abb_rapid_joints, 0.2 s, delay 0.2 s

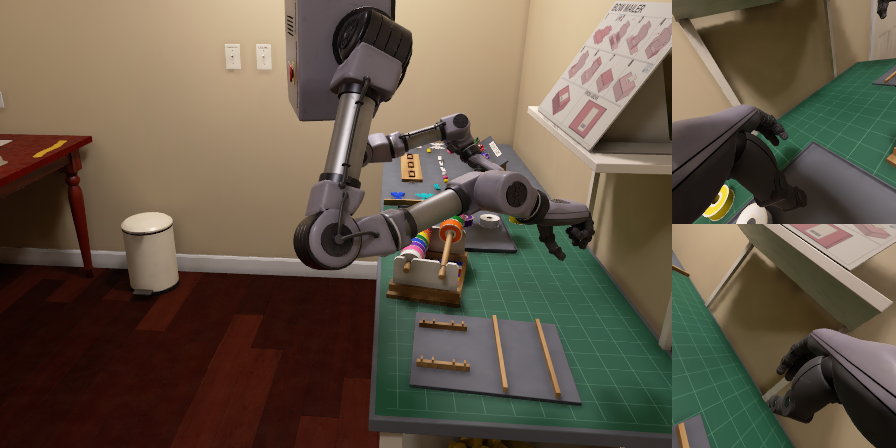R joints -27 27 134 13 -42 6, 410 -310 217, 42 0 -91, 88 25 41, 30, tips 15 24 124, 22 69 125, 5 69 126, -11 40 66, -27 38 59. L joints 8 17 98 57 -75 -30, 495 230 118, -6 -34 -94, -78 60 -17, 73, tips 15 -2 124, 24 -90 125, 5 -91 125, -11 -40 66, -27 -38 59. Torso joints 521. Base. Camera -200 -1217 670, 16 91 -38, 99 -17 0
T_ROB_R: MoveAbsJ [-27.1,27.3,134.1,12.9,-42.3,6.2], vmax, fine, tool0;
T_ROB_R: g_MoveTo 29.6;
T_ROB_R: Set_thumb [14.7,24.5,124.0];
T_ROB_R: Set_index [22.5,69.3,125.4];
T_ROB_R: Set_middle [5.0,68.9,125.7];
T_ROB_R: Set_ring [-11.3,40.2,65.6];
T_ROB_R: Set_little [-27.1,37.7,59.3];
T_ROB_L: MoveAbsJ [7.9,17.2,98.1,56.9,-74.8,-30.1], vmax, fine, tool0;
T_ROB_L: g_MoveTo 73.1;
T_ROB_L: Set_thumb [14.6,-2.3,124.5];
T_ROB_L: Set_index [24.5,-90.3,125.4];
T_ROB_L: Set_middle [5.0,-90.6,125.4];
T_ROB_L: Set_ring [-11.3,-39.8,65.6];
T_ROB_L: Set_little [-27.1,-37.7,59.2];
Set_torso [521.4];
Set_base [0.0,0.0,0.0];

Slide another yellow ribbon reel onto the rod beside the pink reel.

T_ROB_R: MoveAbsJ [-27.2,27.4,134.1,12.9,-42.3,6.3], vmax, fine, tool0;
T_ROB_R: Set_thumb [14.8,24.1,124.8];
T_ROB_R: Set_index [22.9,68.9,125.4];
T_ROB_R: Set_ring [-11.5,40.3,65.0];
T_ROB_R: Set_little [-27.3,37.7,59.4];
T_ROB_L: MoveAbsJ [16.1,12.9,88.4,39.8,-70.9,-40.8], vmax, fine, tool0;
T_ROB_L: Set_thumb [14.7,-2.4,124.5];
T_ROB_L: Set_index [24.7,-90.5,125.4];
T_ROB_L: Set_middle [5.0,-90.8,125.4];
T_ROB_L: Set_ring [-11.5,-39.9,65.3];
T_ROB_L: Set_little [-27.4,-37.6,58.9];
Set_base [0.0,-0.1,0.0];
